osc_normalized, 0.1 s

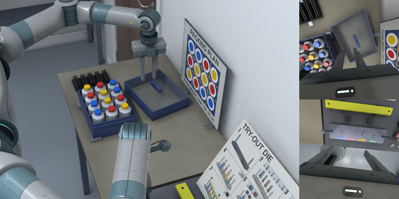R 417 -315 216, 0 0 -100, 0 -100 0, 128. L 659 336 147, -1 0 -100, 100 -5 -1, 36. Base. Camera 210 -1056 1228, 24 73 -64, 95 -30 1

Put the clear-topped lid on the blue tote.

[0.000, 0.000, 0.000, 0.000, 0.000, 0.000, -1.00, 0.061, 0.032, -0.037, 0.000, 0.000, 0.108, 0.44, 0.000, 0.000, 0.000]
